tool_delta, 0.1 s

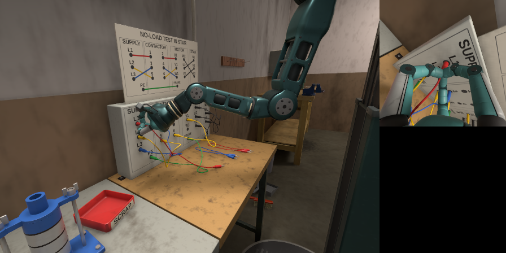R -185 167 638, -77 34 54, 36 -46 81, 0, tips 0 -7 134, 5 3 135, -6 4 135. Base. Camera 381, -1 27 96, 100 4 0

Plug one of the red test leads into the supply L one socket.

R497499499500500500514t500516488i479488478m522487478 B500500500
